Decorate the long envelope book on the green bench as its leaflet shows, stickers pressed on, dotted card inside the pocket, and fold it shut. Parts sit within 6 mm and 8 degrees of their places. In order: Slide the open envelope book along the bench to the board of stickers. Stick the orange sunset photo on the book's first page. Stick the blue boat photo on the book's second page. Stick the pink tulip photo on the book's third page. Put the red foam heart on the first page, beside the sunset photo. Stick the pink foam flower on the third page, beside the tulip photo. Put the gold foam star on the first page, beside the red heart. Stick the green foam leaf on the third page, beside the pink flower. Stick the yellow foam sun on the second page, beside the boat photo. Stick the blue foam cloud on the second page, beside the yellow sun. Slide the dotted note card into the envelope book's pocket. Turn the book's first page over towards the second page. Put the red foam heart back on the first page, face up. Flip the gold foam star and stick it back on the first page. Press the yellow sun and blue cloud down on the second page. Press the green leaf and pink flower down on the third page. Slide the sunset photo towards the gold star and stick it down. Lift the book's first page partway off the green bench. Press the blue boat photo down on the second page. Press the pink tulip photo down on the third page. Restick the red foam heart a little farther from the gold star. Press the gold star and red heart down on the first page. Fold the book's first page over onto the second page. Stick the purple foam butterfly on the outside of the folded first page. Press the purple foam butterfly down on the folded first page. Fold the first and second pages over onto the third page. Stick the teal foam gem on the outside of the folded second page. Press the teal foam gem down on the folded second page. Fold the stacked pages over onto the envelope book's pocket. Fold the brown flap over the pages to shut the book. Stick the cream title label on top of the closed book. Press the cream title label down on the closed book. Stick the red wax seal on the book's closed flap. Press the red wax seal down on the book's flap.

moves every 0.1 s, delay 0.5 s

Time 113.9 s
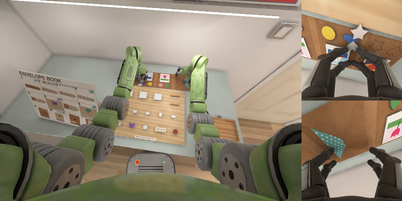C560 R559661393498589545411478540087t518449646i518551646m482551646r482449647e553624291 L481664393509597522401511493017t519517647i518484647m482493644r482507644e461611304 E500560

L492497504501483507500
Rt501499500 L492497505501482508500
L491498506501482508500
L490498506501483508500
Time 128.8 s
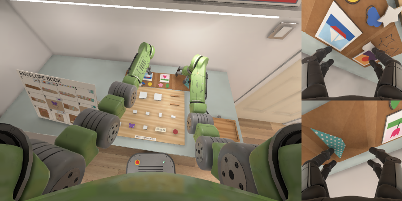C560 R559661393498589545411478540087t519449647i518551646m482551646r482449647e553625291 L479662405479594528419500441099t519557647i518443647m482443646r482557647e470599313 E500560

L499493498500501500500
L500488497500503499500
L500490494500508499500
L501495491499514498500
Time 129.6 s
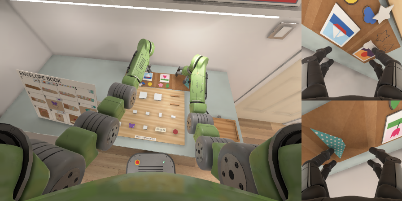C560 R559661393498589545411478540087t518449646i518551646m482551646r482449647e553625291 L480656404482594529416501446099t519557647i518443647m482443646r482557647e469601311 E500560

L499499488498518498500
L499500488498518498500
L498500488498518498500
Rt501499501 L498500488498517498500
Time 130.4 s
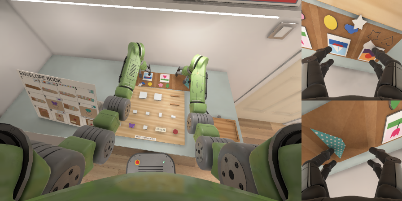C560 R559661393498589545411478540087t518449646i518551646m482551646r482449647e553625291 L481656395504596529400506495099t519557647i518443647m482443646r482557647e462611302 E500560

Rt500499500 L495501488497518499500
L495500489497518499500
L495500488497518499500
L494500488497517499500
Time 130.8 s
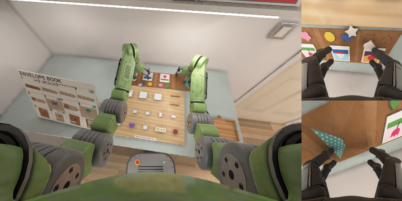C560 R560661393498589545411478540087t519449647i518551646m482551646r482449647e553625291 L480656390514596523403509521099t519557647i518443647m482443646r482557647e459612300 E500560

Rt501499499 L494501490497515499500
L495502492497513499500
L496504496498508500500
L498508498
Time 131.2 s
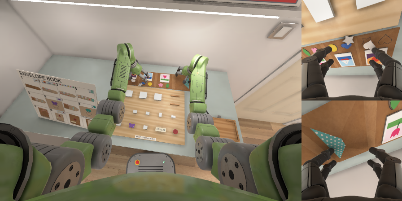C560 R560661393498589545411478540087t518449647i518551646m482551646r482449647e553625291 L478656385520597516410512543099t519557647i518443647m482443646r482557647e457612300 E500560

L498509500500501500500
Rt500499501 L499509501
L499508501
L499506501
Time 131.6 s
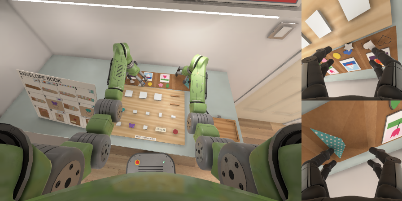C560 R560661393498589545411478540087t519449646i518551646m482551646r482449647e553625291 L476657381524597507422515561099t519557647i518443647m482443646r482557647e454610301 E500560

L499503501
hold
hold
hold
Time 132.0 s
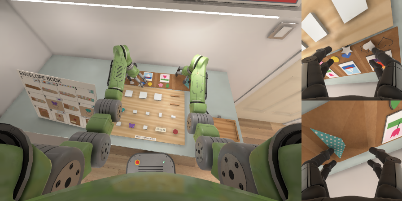C560 R560661393498589545411478540087t518449646i518551646m482551646r482449647e553625291 L475661382524597507423515561099t519557647i518443647m482443646r482557647e454611301 E500560

L501499503
L501499507
Rt501500500 L501499509
L501500507
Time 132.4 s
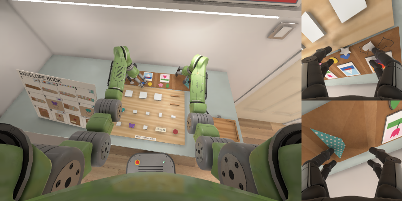C560 R560661393498589545411478540087t518449647i518551646m482551646r482449647e553625291 L475662382524597507422515561099t519557647i518443647m482443646r482557647e454611301 E500560

L501499506
L501500505
L501499505
L501499505
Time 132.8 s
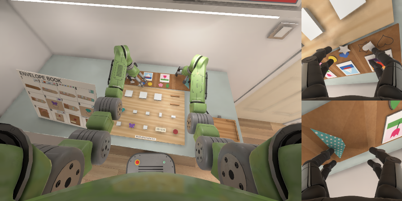C560 R560661393498589545411478540087t518449647i518551646m482551646r482449647e553625291 L475662385524597507422515561099t519557647i518443647m482443646r482557647e454609304 E500560

L500499505
L500500505
L500500505t500501499
L501499505
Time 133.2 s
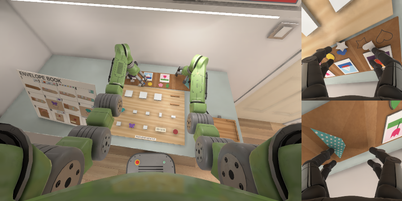C560 R560661393498589545411478540087t519449646i518551646m482551646r482449647e553625291 L476662387524597507422515561099t519557647i518443647m482443646r482557647e454608306 E500560

L501499505
Rt500499500 L501499504
Rt500498501
L500499500t499501500
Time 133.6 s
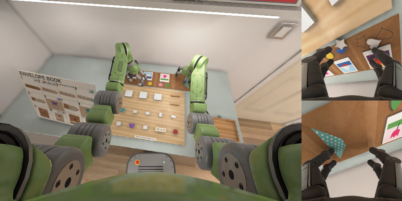C560 R560661393498589545411478540086t519449646i518551646m482551646r482449647e553625291 L476662390524597507422515561099t519557647i518443647m482443646r482557647e455606308 E500560

hold
Rt500498500 L500500500t499501501
hold
hold
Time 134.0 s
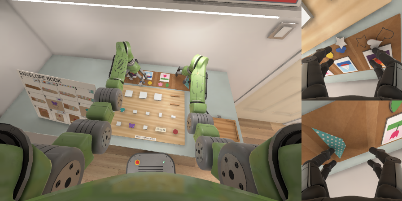C560 R560661393498589545411478540086t518450647i518551646m482551646r482449647e553625291 L476662392524597507422515561099t519558646i518443647m482443646r482557647e455603310 E500560

hold
Lt501500500
hold
L500501498
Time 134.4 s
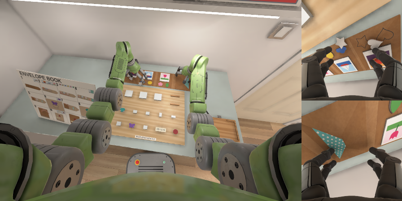C560 R560661393498589545411478540086t518449647i518551646m482551646r482449647e553625291 L476662392524597507422515561100t518559647i518443647m482443646r482557647e455603311 E500560

L500502496t500499499
Rt501498499 L499502493
L499501491
L498500490
Rt501497500 L498500490
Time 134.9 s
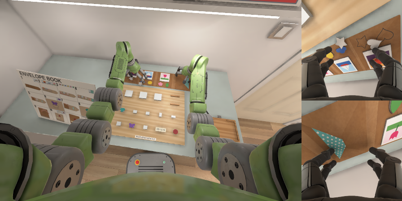C560 R559661393498589545411478540086t518449647i518551646m482551646r482449647e553625291 L476662392524597507422515561100t518559647i518443647m482443646r482557647e455603311 E500560

L499498492
L499495495t500500501
L500491498
L500486499
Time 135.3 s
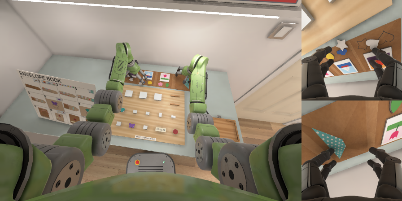C560 R559661393498589545411478540087t518449646i518551646m482551646r482449647e553625291 L476663390524597507422514561099t518558646i518443647m482443646r482557647e455606308 E500560

Rt500498501 L500482500
L500483499
L500488499
hold
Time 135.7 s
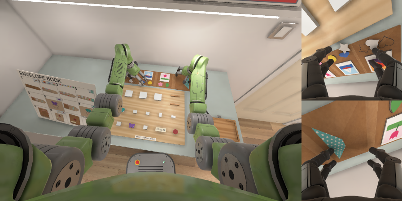C560 R559661393498589545411478540087t519449646i518551646m482551646r482449647e553625291 L475662387524597507422515561099t518558646i518443647m482443646r482557647e454608306 E500560

hold
hold
Lt500503500i500497500m500497500r500503500
Lt500514497i500485498m500485498r500515497
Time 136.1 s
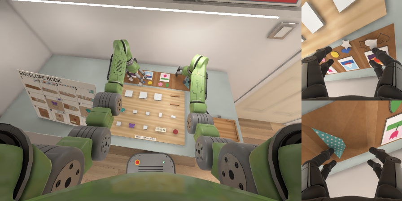C560 R559661393498589545411478540087t518449647i518551646m482551646r482449647e553625291 L476655387524597507422515561099t518558647i518443647m482443646r482557647e454606306 E500560

Lt500529490i500470491m500470491r500530491
Lt500534484i500462484m500462484r500538484
Lt500527485i500469484m500469484r500531484
Lt500515490
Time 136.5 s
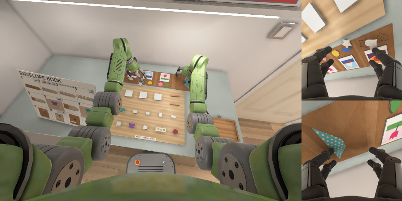C560 R560661393498589545411478540087t518449647i518551646m482551646r482449647e553625291 L476654387524597507422515561099t518558647i518443647m482442646r482558647e454605306 E500560

Lt500507494
Rt501497500
hold
hold
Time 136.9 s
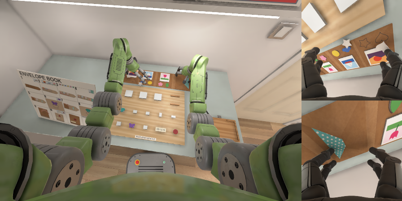C560 R559661393498589545411478540087t518449647i518551646m482551646r482449647e553625291 L476654387524597507422515561126t518590636i518409637m482409636r482591637e454605306 E500560

hold
L498502506502495500500
Rt501498499 L496505513504491500500
L495508518505488499500
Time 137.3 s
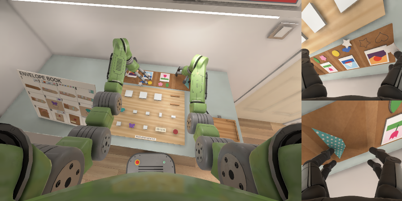C560 R559661393498589545411478540087t519449647i518551646m482551646r482449647e553625291 L476655387524597507422515561126t518601627i518398629m482398629r482602629e454605306 E500560

L495508520505487499500
L495508516504489499500
L497508509503493500500
Rt500498501 L499509503502496500500
L502508500
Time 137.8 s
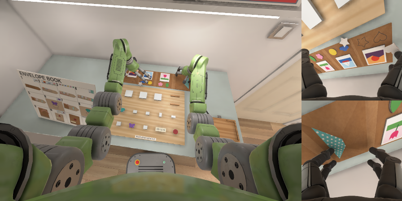C560 R559661393498589545411478540087t519449647i518551646m482551646r482449647e553625291 L475656390523597511419513556126t518601627i518398629m482398629r482602629e454606307 E500560

L505504498501500500500
L507499498
L508496498
L509495498
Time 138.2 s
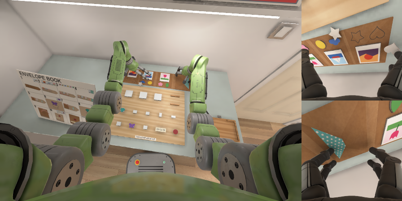C560 R560661393498589545411478540087t519449646i518551646m482551646r482449647e553625290 L473660397522596519411512544126t518601627i518398629m482398629r482602629e454607308 E500560

L509496497
L509497497
L509498497
L509499497
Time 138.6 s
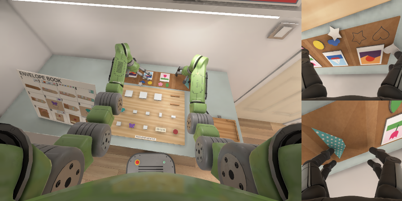C560 R560661393498589545411478540087t518449647i518551646m482551646r482449647e553625291 L475661397522595520411511543126t518601627i518398629m482398629r482602629e455608307 E500560

L509501497
Rt500497500 L509502498
L509504498t501499501
L508505497
